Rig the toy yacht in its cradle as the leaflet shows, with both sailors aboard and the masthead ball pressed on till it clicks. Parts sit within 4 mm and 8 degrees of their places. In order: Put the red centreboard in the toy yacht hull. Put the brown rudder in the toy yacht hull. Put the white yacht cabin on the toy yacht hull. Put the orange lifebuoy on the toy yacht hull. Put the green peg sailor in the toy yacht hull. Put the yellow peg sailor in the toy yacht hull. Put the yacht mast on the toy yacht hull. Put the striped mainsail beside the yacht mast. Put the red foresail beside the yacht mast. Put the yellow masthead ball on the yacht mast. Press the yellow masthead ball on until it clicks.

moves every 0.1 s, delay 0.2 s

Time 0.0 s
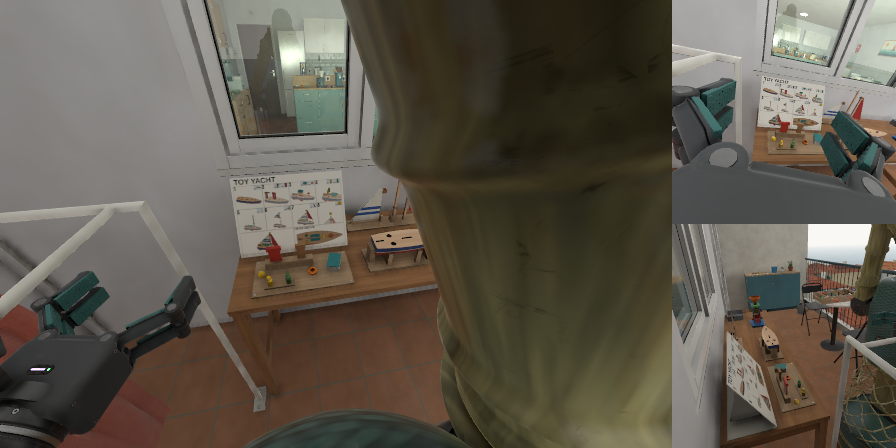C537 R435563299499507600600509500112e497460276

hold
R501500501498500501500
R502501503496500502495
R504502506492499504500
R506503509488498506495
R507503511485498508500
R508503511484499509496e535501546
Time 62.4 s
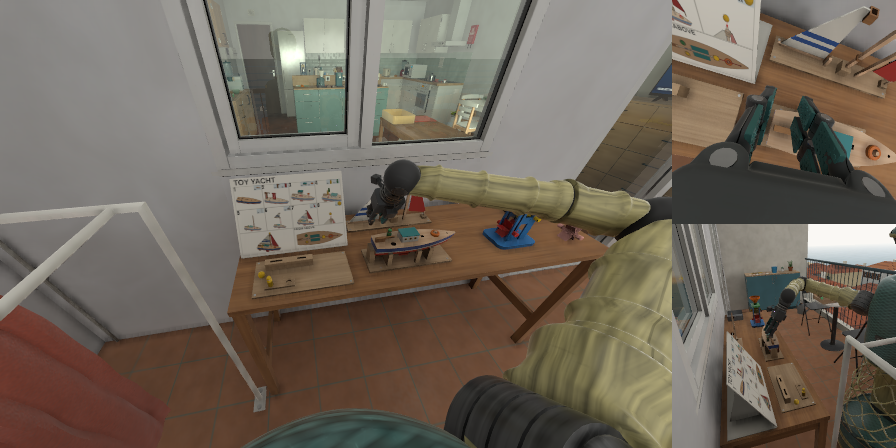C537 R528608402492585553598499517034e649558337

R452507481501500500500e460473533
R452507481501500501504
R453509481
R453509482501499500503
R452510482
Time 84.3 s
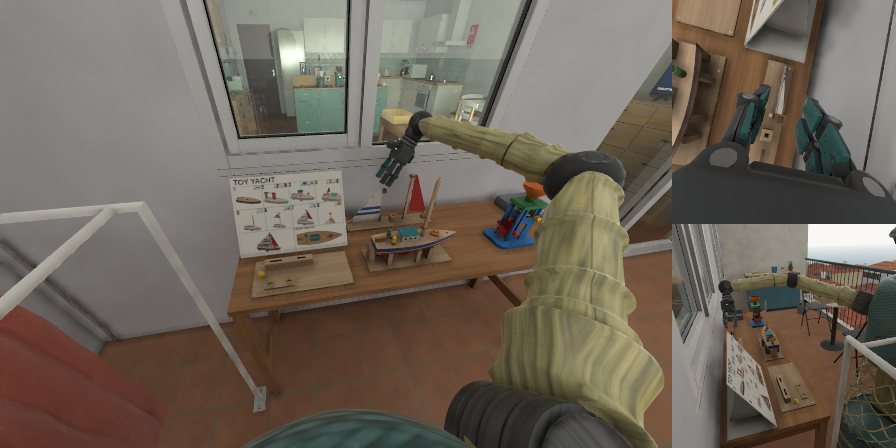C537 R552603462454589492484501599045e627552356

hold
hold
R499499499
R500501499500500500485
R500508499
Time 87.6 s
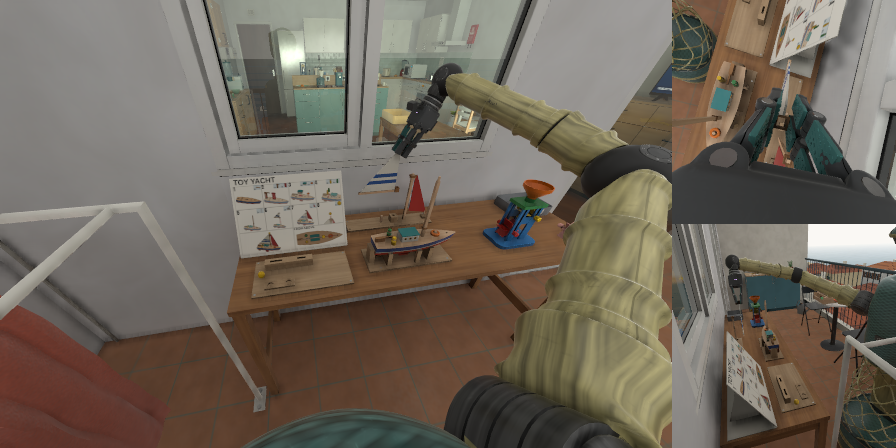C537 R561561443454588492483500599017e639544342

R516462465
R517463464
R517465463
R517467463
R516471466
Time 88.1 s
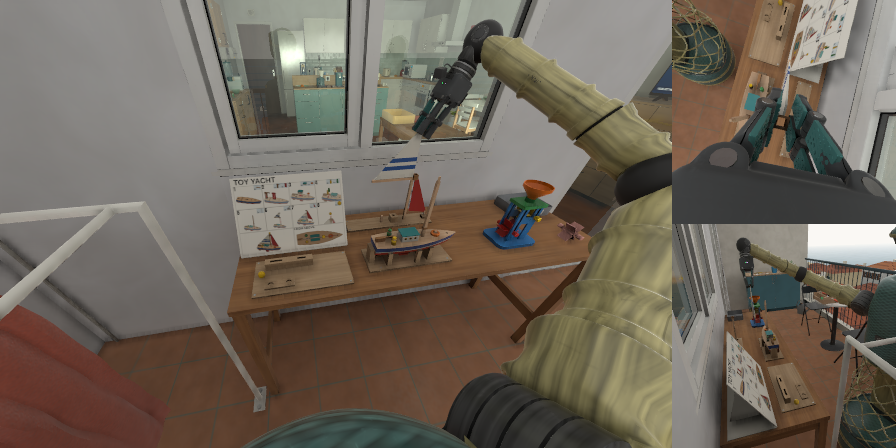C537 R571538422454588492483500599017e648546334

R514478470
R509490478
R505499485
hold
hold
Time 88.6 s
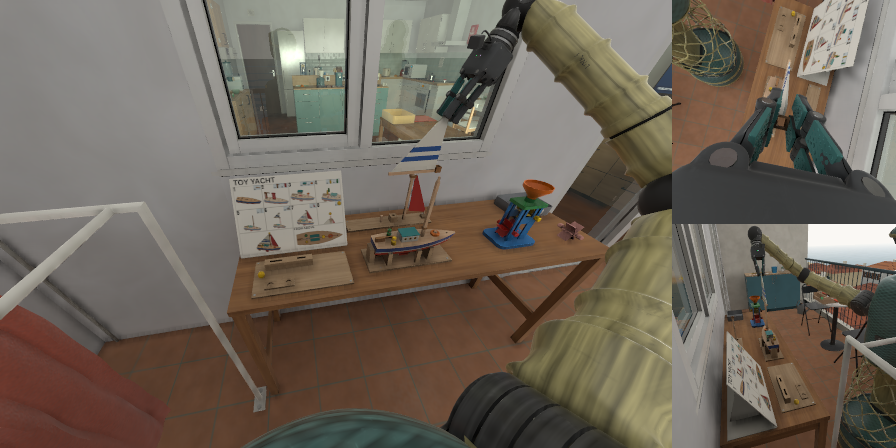C537 R578529408454588492483501599017e652549328

R499499499
hold
hold
hold
hold
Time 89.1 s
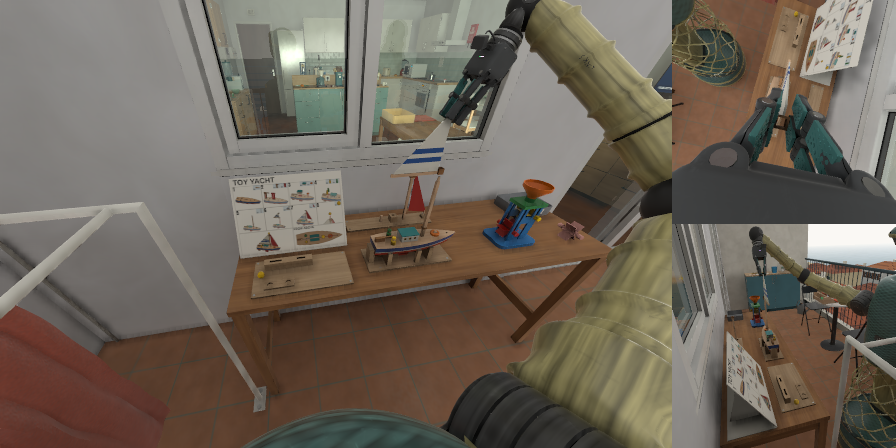C537 R577529408454588491483501599017e652549328

R497499498
hold
hold
hold
R499500499
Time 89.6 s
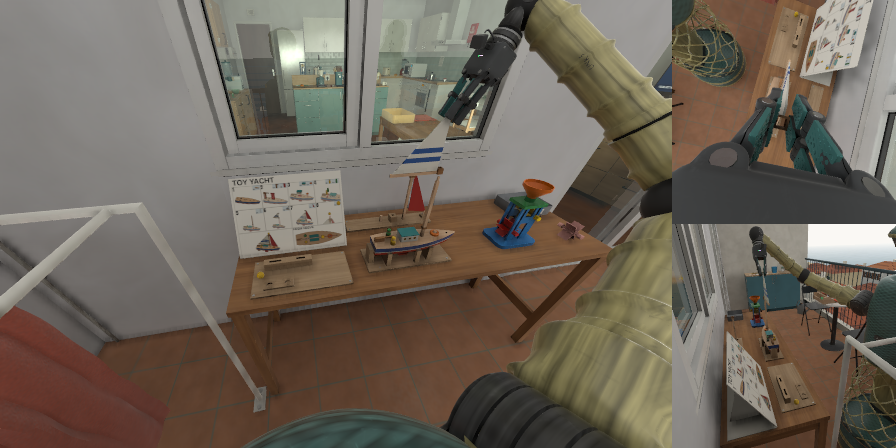C537 R577529407454588491483501599017e651549328

R500502498
R501504498500499500500
R502505499
R501505500
R501504500
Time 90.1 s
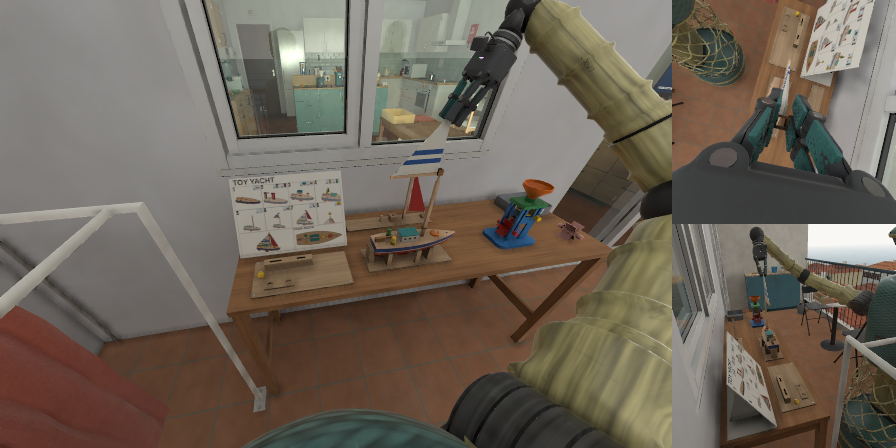C537 R578531407454588491482501598017e653550328

R500504499
R500504499
R500503499
hold
hold
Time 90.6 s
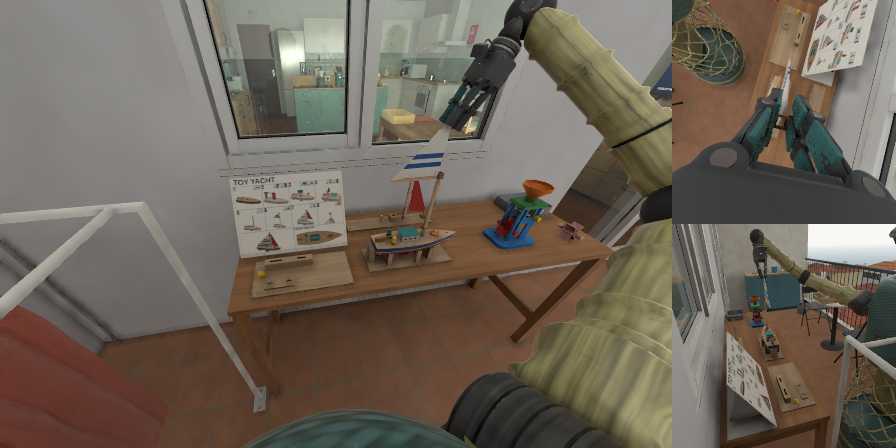C537 R578533407454588491482501598017e654552327

R498499499
hold
R498503499
R498511499
R498520499
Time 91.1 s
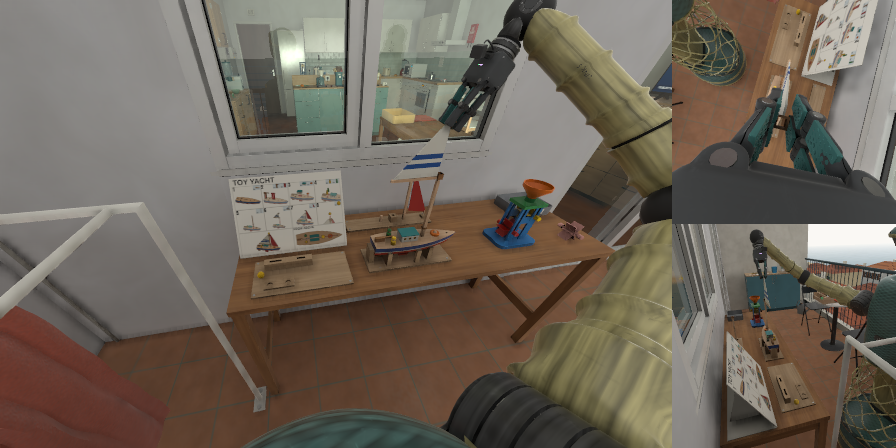C537 R578534407454588491482501598017e653552327

R499529499
R500534499
R500535499
R501535500
R501535500
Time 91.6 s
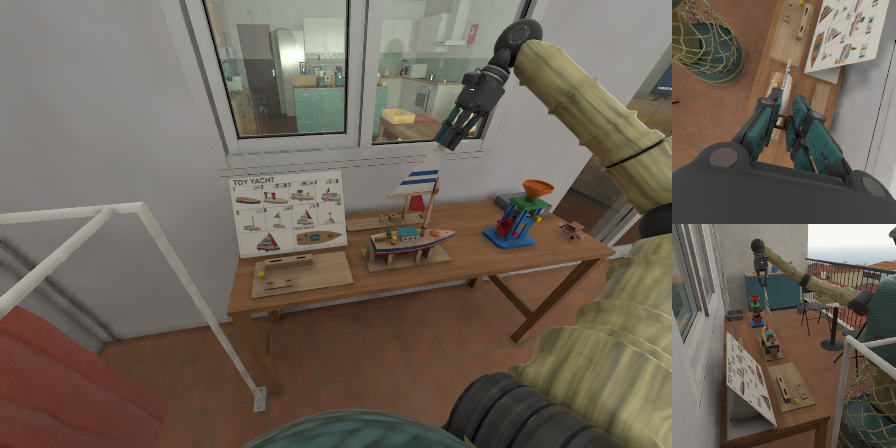C537 R578549407454588491482501598017e658562324

R500531499
R499525499
R499518499
R499512499
R498508499
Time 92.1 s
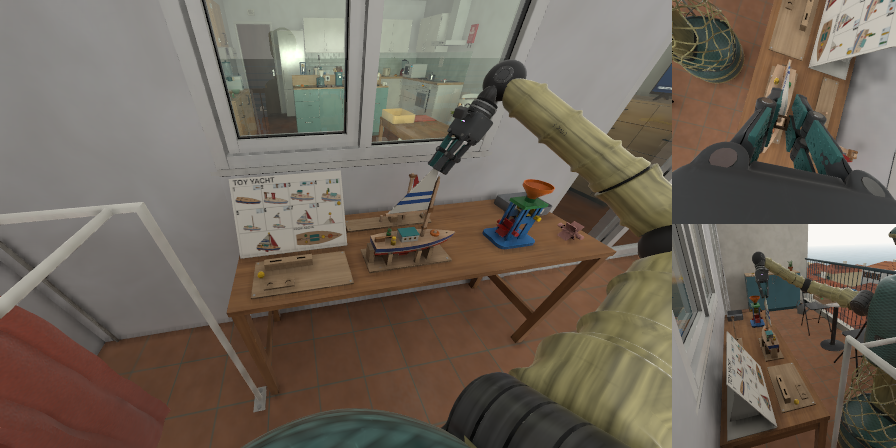C537 R578565407454588490482501598017e660570321

R497507498
R497505498
hold
hold
hold
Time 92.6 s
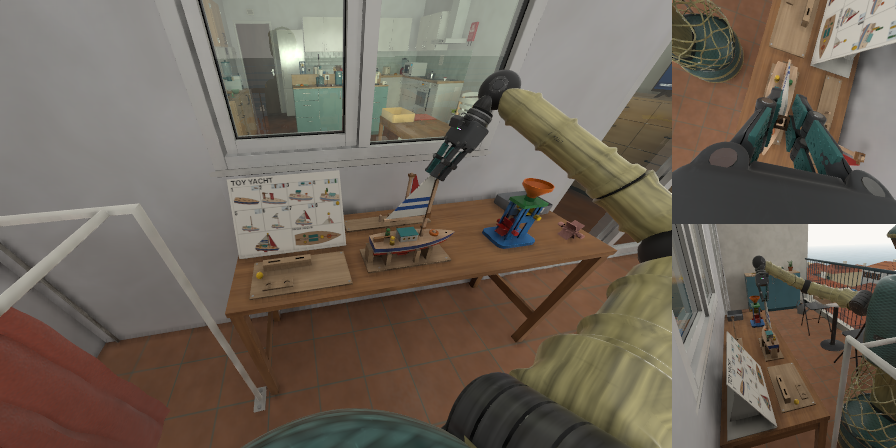C538 R576569406454588491482501598017e658572319

R497506499
R498513499
R499519499
R500522499
R501519500
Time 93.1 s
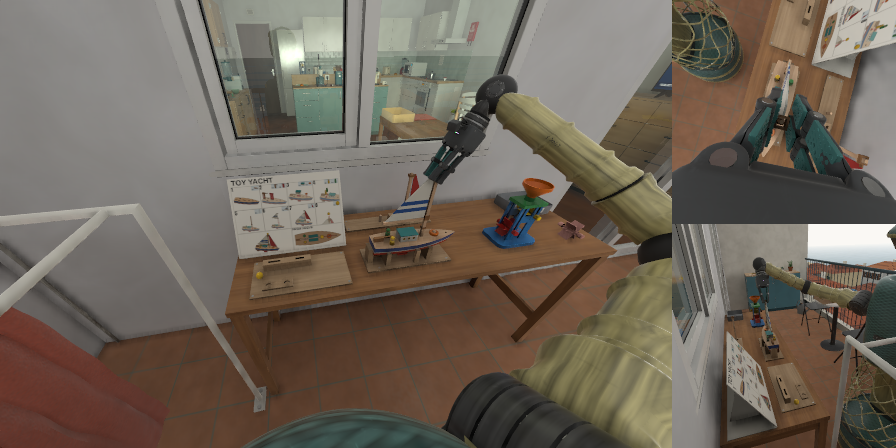C538 R576575406455589491482501598017e660574319

R501513500
R501507500
hold
hold
hold
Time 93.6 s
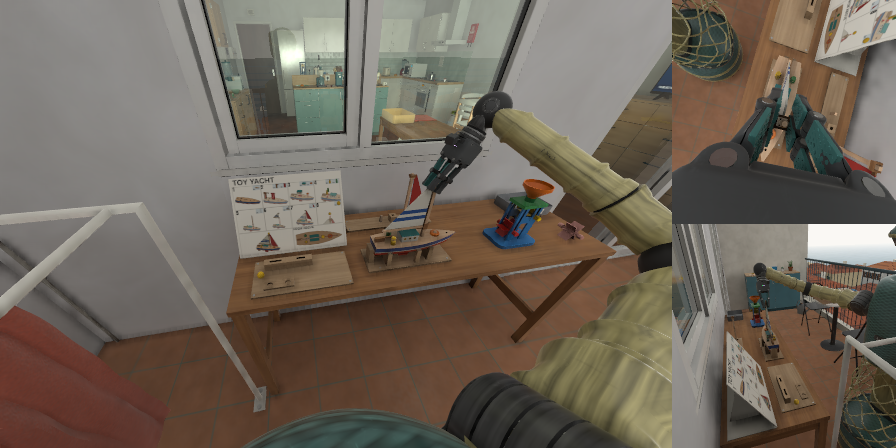C537 R578580407454588491482501598017e662577317

hold
hold
R500500500
hold
hold
R499499499
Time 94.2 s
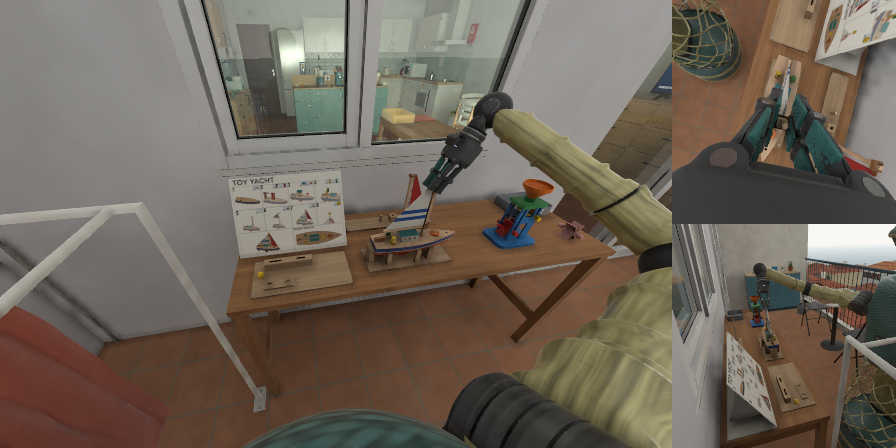C537 R578580407454588491482501598017e662577317

hold
hold
hold
R498499499501500499525
R499498499
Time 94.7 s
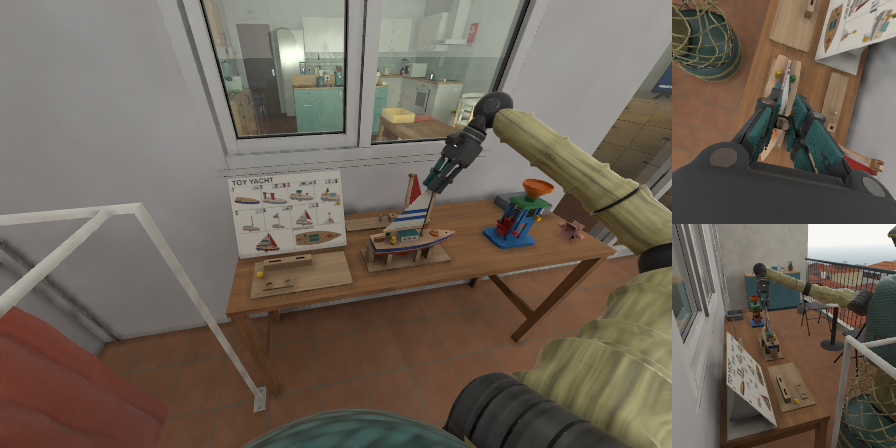C537 R578580407454588491482501598017e661577317

R499498499500500500500
hold
hold
hold
hold
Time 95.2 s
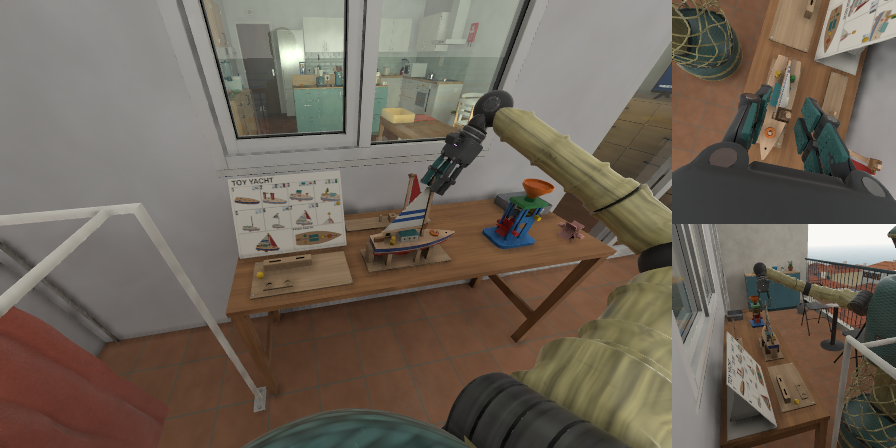C537 R577579406454589491482501598042e661577317

hold
hold
hold
hold
R500501500
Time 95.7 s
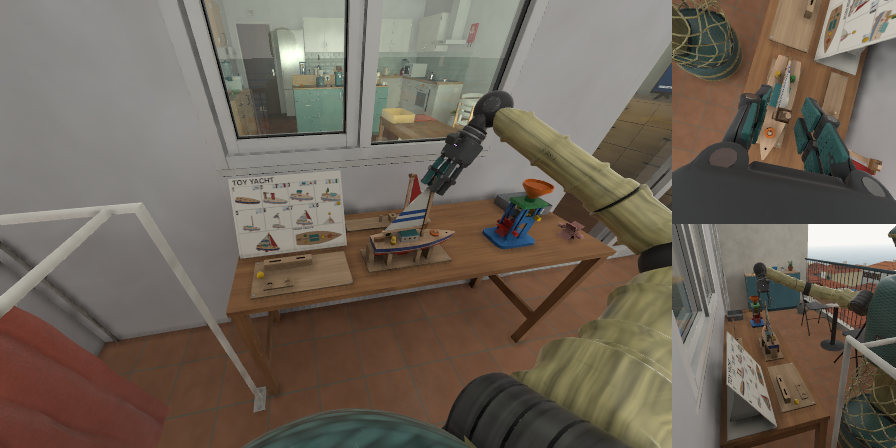C537 R578579407454589491482501598042e662577317

hold
hold
hold
R499491499
R499482499
R499474499
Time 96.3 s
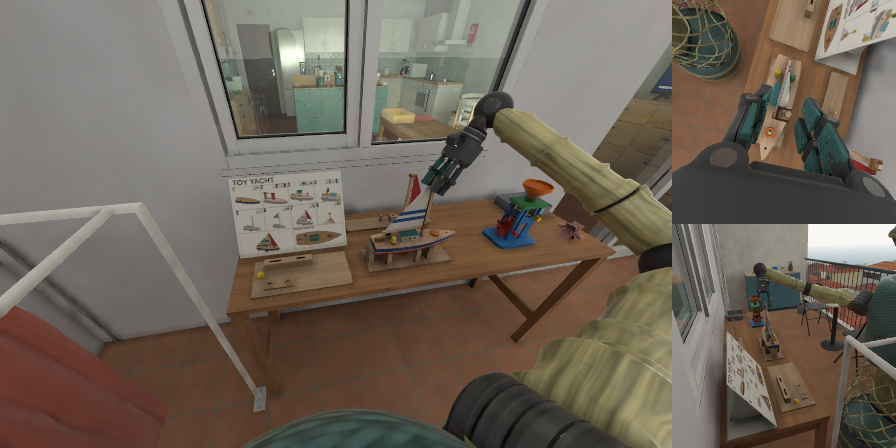C537 R578578407454588491482501598042e661576317

R498470499
R497468502
R497472507
R497480518
R497489530
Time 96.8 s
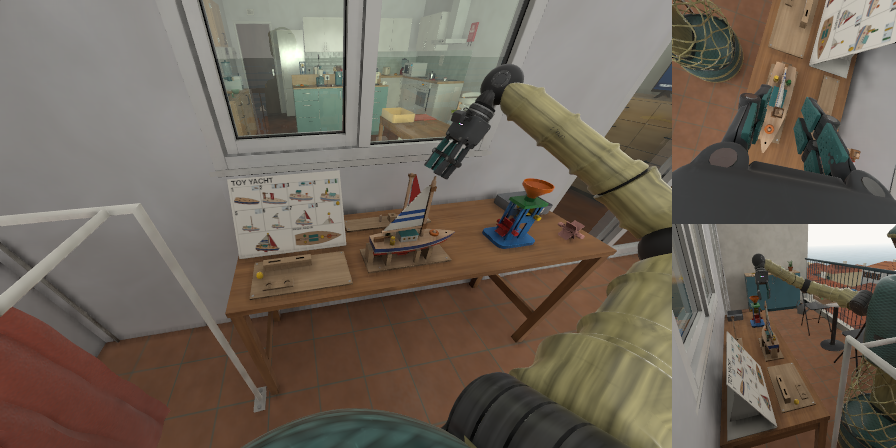C538 R577563408454588491482501598042e657568321

R498499541
R499507547501500500503
R500513549e480482523
R500516549e478486525
R500520548e477488525
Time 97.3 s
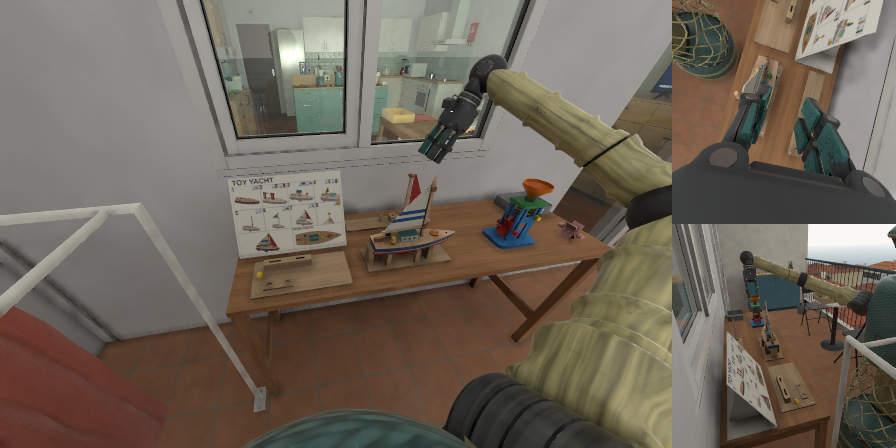C537 R577562430454588490481501598045e649554332

R501523546e477489523
R501526544
R501529542
R501531535
R500530526
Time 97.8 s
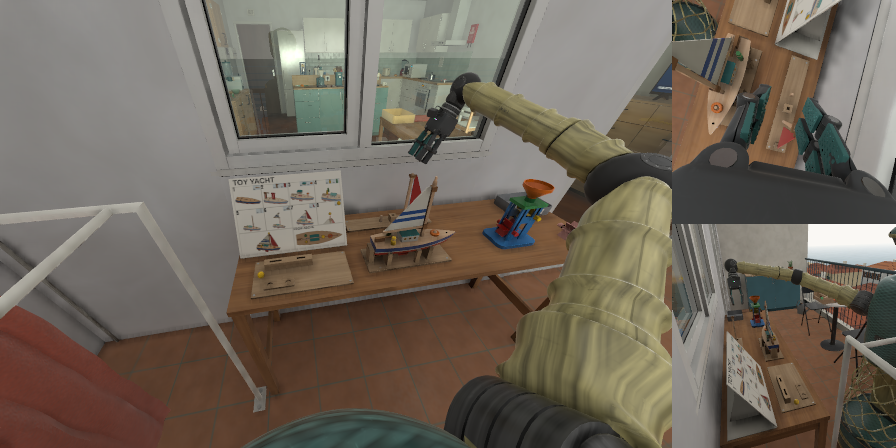C537 R578575456454588490481501598045e636548346

R500525514
R500518505
R500509501
hold
hold
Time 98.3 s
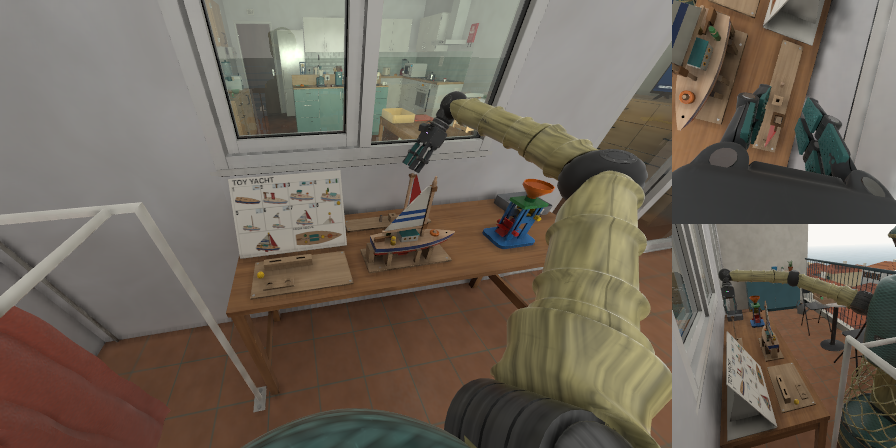C537 R578587463454588491482500598045e631549351

hold
hold
hold
R497499497
R496499496
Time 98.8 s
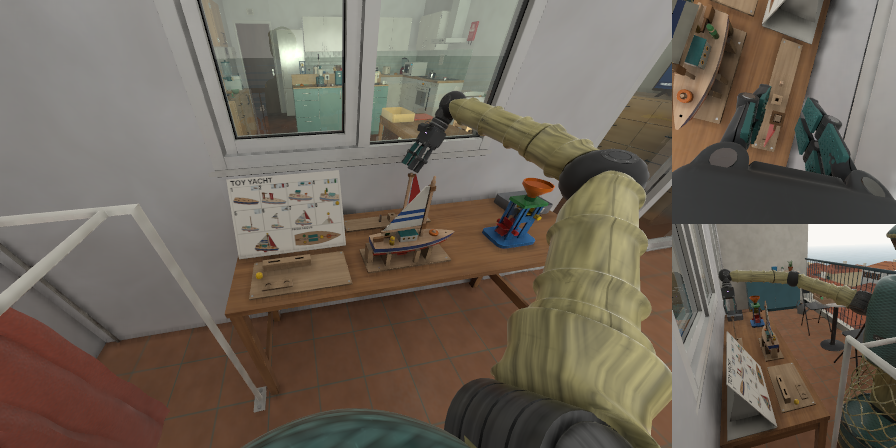C538 R576587462454588492482500598045e629549349

hold
hold
R499500499
hold
R500501499500500500493
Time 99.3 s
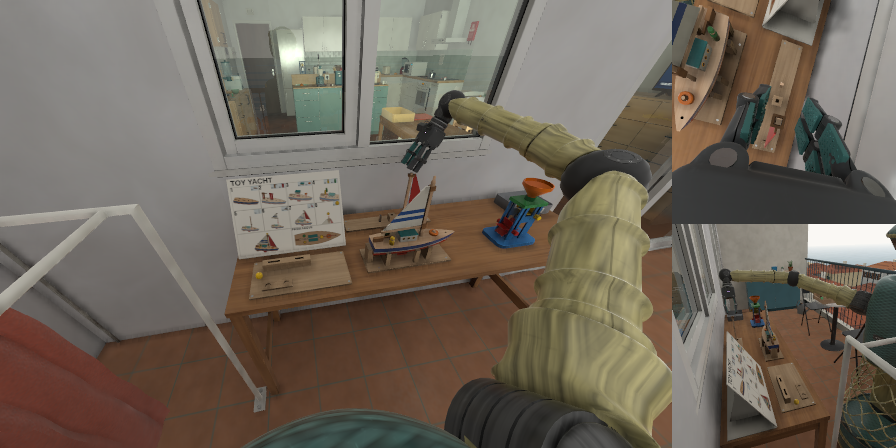C538 R576586462454589492482500598045e630549349

R500505499
R500510500500500500493
R501513500
R501514499500501501500
R501513499
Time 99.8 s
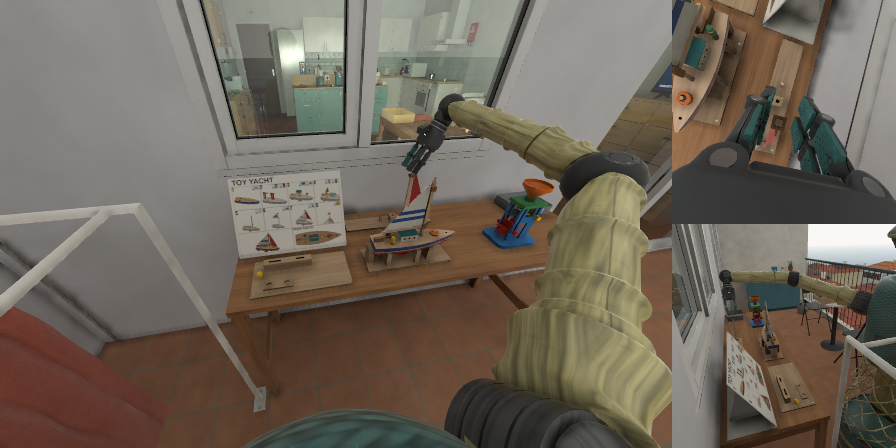C537 R577589462454589491482500598033e632550350

R501510500
R500506500
hold
hold
R498498499500500500468
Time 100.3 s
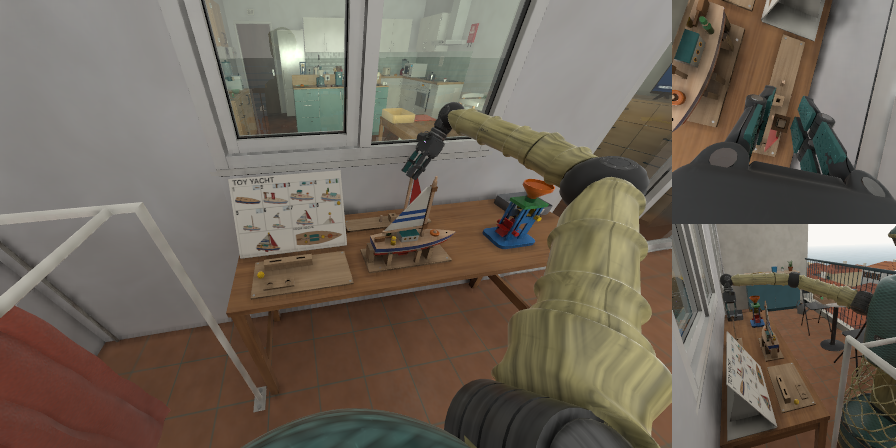C537 R578594462453588492483500598033e633552350

R498499499
hold
hold
hold
hold
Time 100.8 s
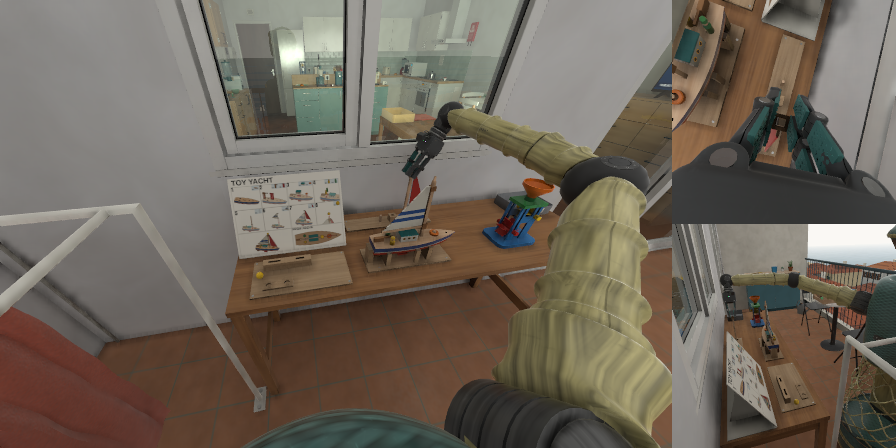C538 R577594462453588492483500598021e632552349

hold
hold
R499500499
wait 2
R499491499
R499482498
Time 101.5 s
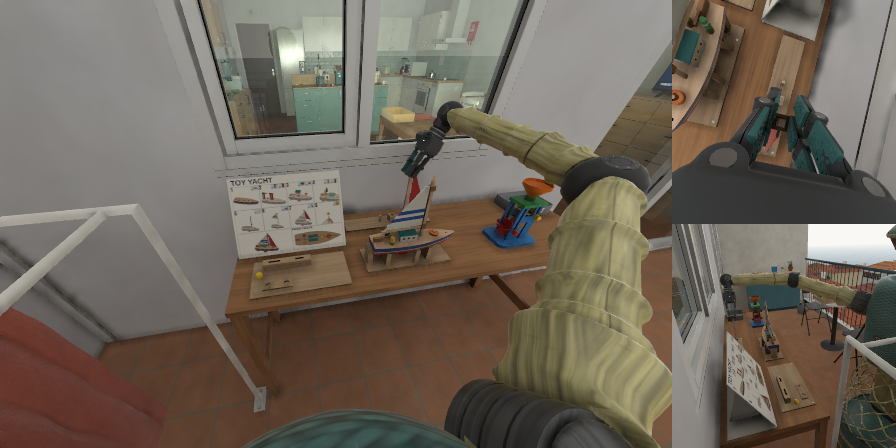C538 R576594462453588492483500598021e631552349

R499472493
R498467485500499499500
R497465473
R497467462500500499500
R497472454500500499500
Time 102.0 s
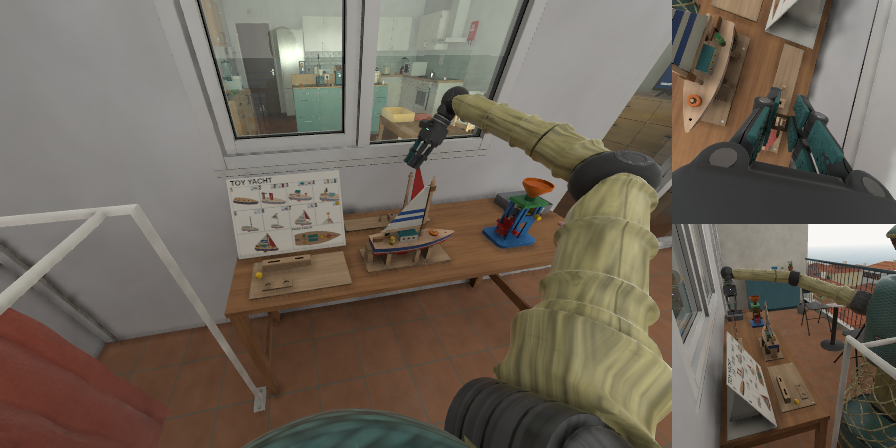C538 R575577453455589492482500598021e634548345

R497477451499500499500
R497481451499500499500
R498484451499499499500
R499486449499499499500
R499489449
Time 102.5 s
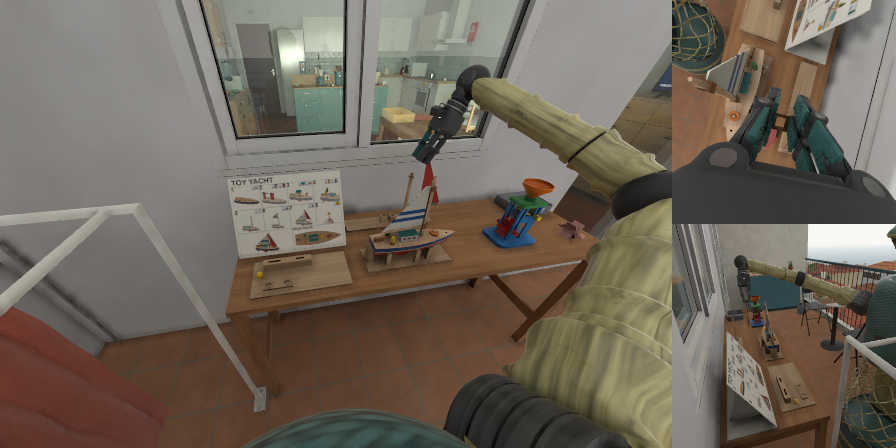C538 R575566430457590493483499599021e649555332

R499494453499500499500
R499499460
R499505473
R500509485
R501507494
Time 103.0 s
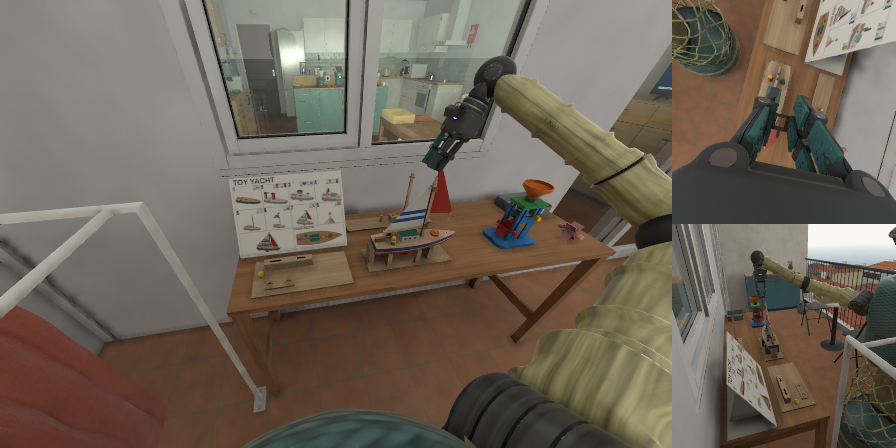C537 R575563408458591493483499599021e659567323

hold
hold
R500500499
hold
R498501499
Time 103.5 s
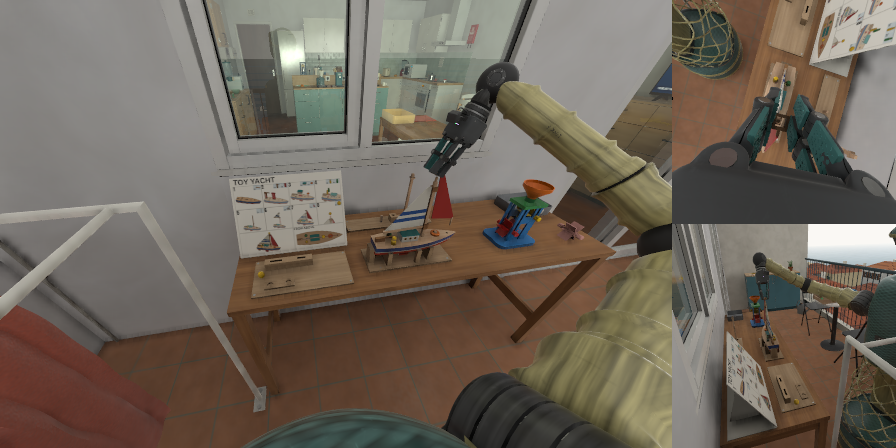C537 R576565407458590492483500599021e659569322

R497503499500501499500
R498504498
R498504498
R498505499
R498505499
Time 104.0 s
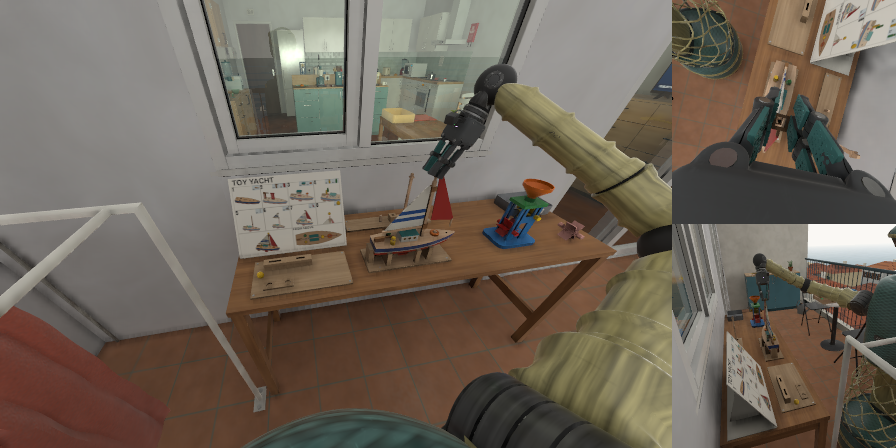C537 R575568406458591493484501599021e659569321

R499505499
R499505499
R499505499
R499505499
R500505500
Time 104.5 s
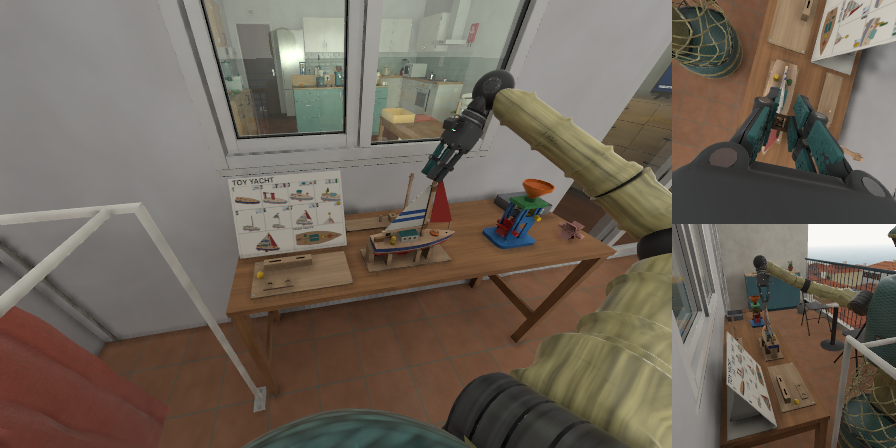C537 R575570406459591493484501599021e660571321

R500505500
hold
hold
hold
hold
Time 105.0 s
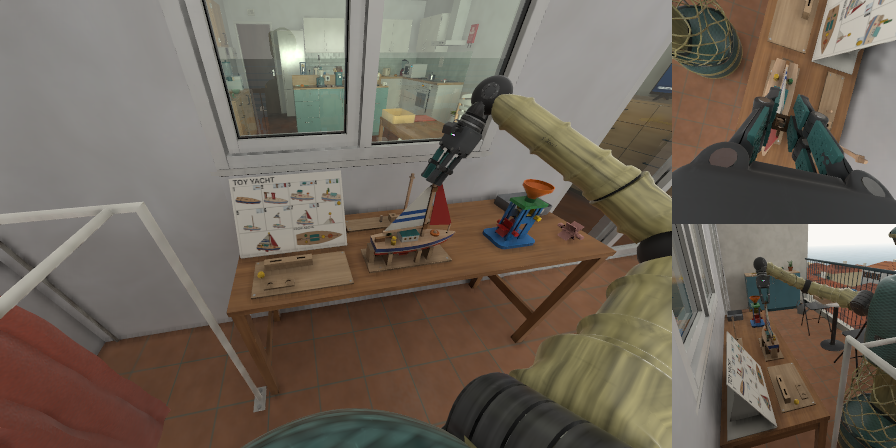C537 R576572407458591493484501599021e661572320

R500500500
R501500500
hold
hold
hold
hold
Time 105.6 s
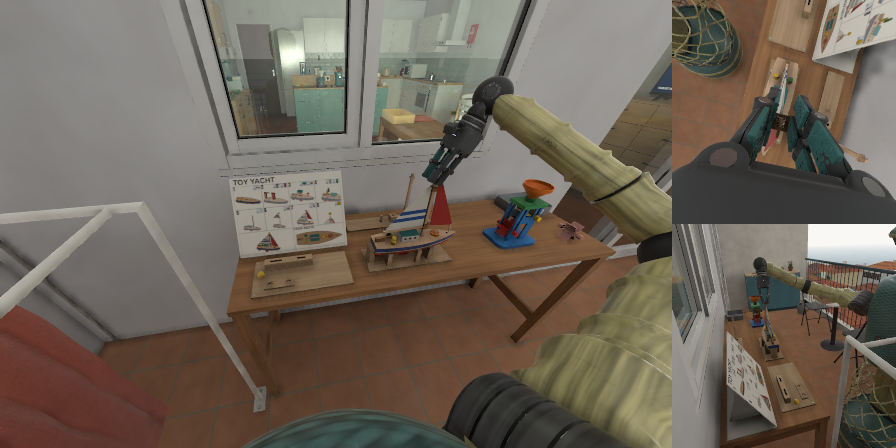C537 R576572407458591492484501599021e661572320

R499501500500500501500
R499503501
R499504500
R499504499
R499504499
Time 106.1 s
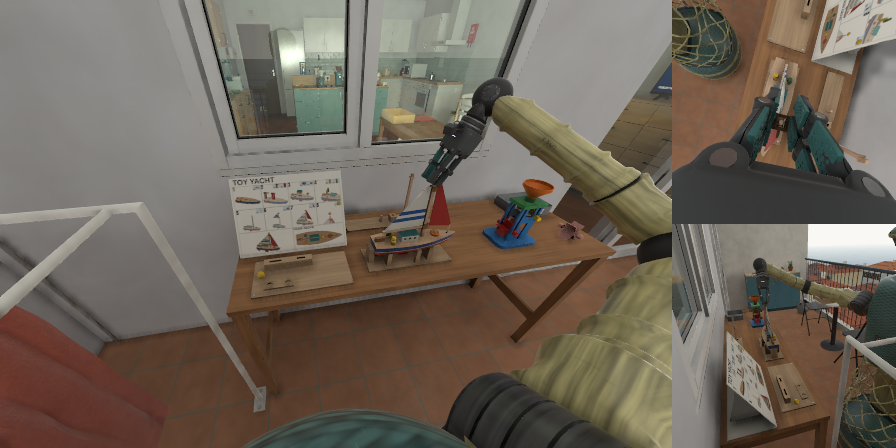C537 R576574407457590492484501599021e660572320

R499504499
hold
hold
hold
R499499500500500500519
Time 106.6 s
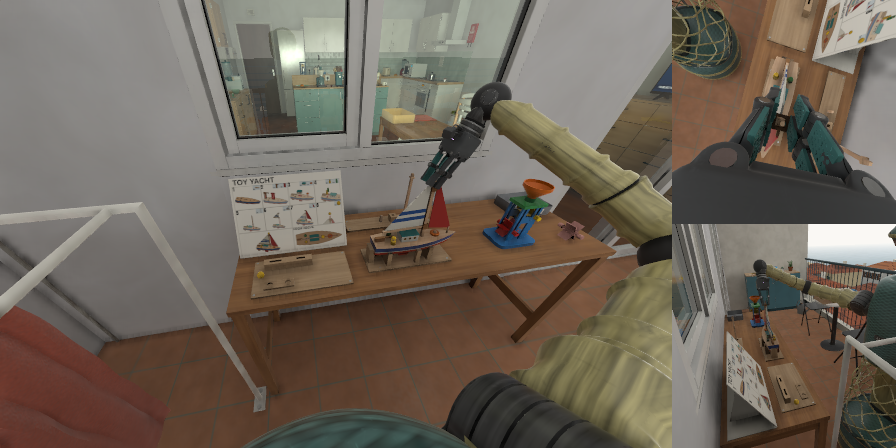C537 R576575407457590492484501599021e661573319

hold
R499499499
hold
hold
hold
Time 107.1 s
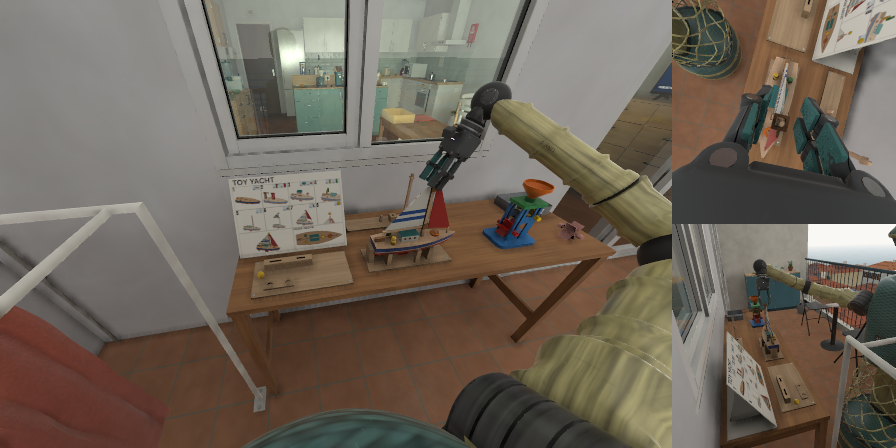C537 R576575407457590492484501599040e661573319

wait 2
R499491500
R499481500
R498473499
R495471498500501500500
R486475496500502500500
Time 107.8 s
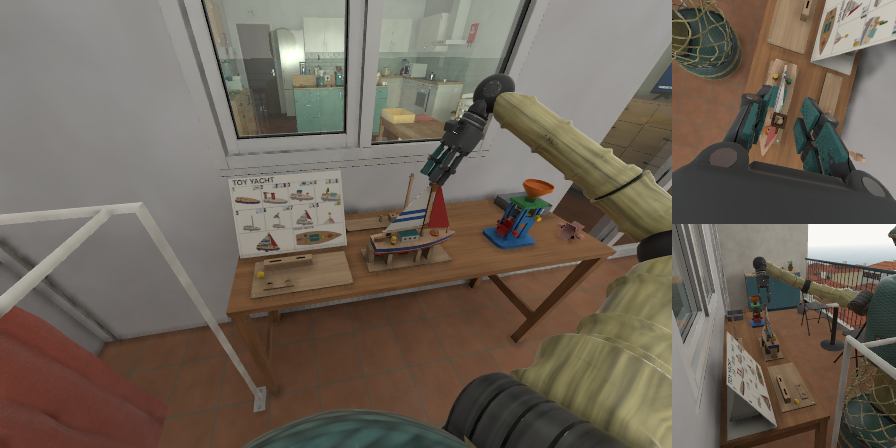C537 R575566407457590492484501599040e659570321

R475483494501504500500
R462493492502508501500
R452502489502512503503
R449509488503515504500
R449513489504517504500
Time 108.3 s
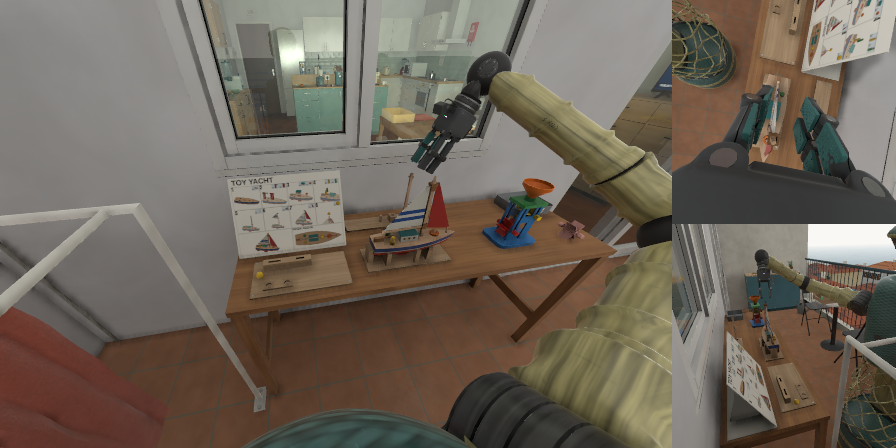C538 R557562403455589501499498600042e656564323

R450517490503517504500
R452519490503517504500
R454521491504517505500
R455521491504517505500
R456523491503518505500
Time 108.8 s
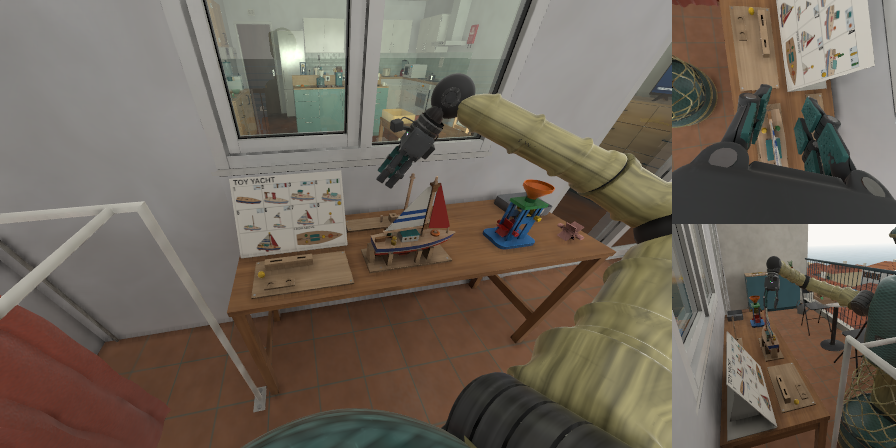C537 R532571399454586523531492595043e657562326

R454523490503517505503
R452522489504517504503
R452523489504517504500e477475522
R453524490503517504500e472473526
R456525491503517504500
